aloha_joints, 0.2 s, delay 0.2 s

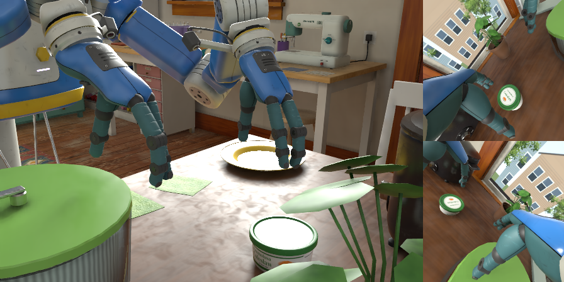R joints 53 45 -38 119 42 -100 62, 568 -109 185, 0 0 -100, 100 0 0, 96, tips 15 -12 123, 21 106 124, 4 106 125. L joints 46 29 -22 101 39 -91 18, 634 94 161, -1 1 -100, -91 42 1, 96, tips 16 12 123, 21 -106 124, 4 -107 125. Torso joints 538. Camera 940 -418 368, -59 74 -32, 78 62 1
[0.810, 0.504, -0.389, 1.761, 0.687, -1.590, 0.312, 1.00, 0.016, 0.012, 0.123, 0.021, -0.106, 0.124, 0.004, -0.107, 0.125, 0.929, 0.787, -0.670, 2.082, 0.728, -1.739, 1.079, 1.00, 0.015, -0.012, 0.123, 0.021, 0.106, 0.124, 0.004, 0.106, 0.125, 0.538]

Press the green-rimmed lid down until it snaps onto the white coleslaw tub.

[0.808, 0.507, -0.386, 1.771, 0.693, -1.601, 0.316, 1.00, 0.016, 0.012, 0.123, 0.021, -0.106, 0.124, 0.004, -0.107, 0.126, 0.928, 0.788, -0.671, 2.082, 0.727, -1.739, 1.079, 1.00, 0.015, -0.012, 0.123, 0.021, 0.106, 0.124, 0.004, 0.106, 0.125, 0.538]
